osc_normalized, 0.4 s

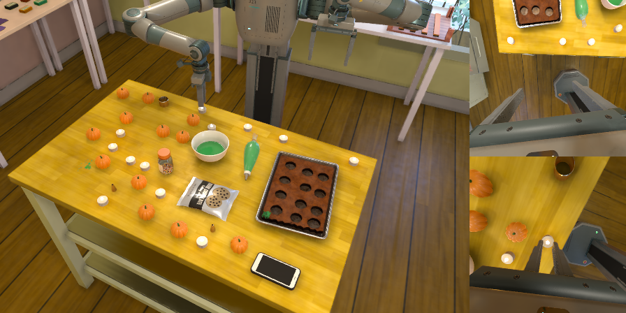R 500 -183 53, 0 0 -100, -100 -8 0, 25. L 430 325 323, 0 0 -100, 0 -100 0, 128. Base. Camera 1786 321 1075, -68 -18 -71, -28 96 2

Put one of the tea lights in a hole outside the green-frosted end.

[0.002, -0.005, -0.099, -0.010, -0.016, 0.000, 0.61, -0.004, 0.001, 0.000, 0.000, 0.000, 0.000, -1.00, 0.000, 0.000, 0.000]
